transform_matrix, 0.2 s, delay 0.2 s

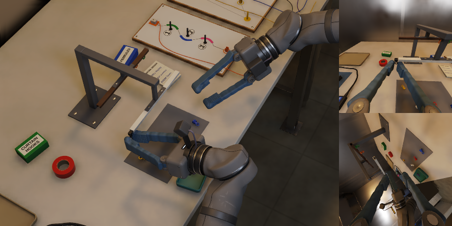R 609 -267 139, 32 87 -38, -44 -22 -87, 41. L 649 -66 131, 94 23 -24, 20 -97 -16, 8. Camera 80 360 1142, 44 -42 -79, -74 -68 -5
right matrix: 0.837 -0.441 0.324 0.609 -0.451 -0.219 0.865 -0.267 -0.310 -0.871 -0.382 0.139; gripper: 0.041
left matrix: 0.274 0.197 0.941 0.649 -0.103 -0.967 0.233 -0.066 0.956 -0.161 -0.244 0.131; gripper: 0.008

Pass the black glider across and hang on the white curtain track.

right matrix: 0.837 -0.440 0.325 0.609 -0.451 -0.219 0.865 -0.267 -0.310 -0.871 -0.382 0.139
left matrix: 0.274 0.198 0.941 0.649 -0.103 -0.967 0.233 -0.069 0.956 -0.160 -0.245 0.131; gripper: 0.006
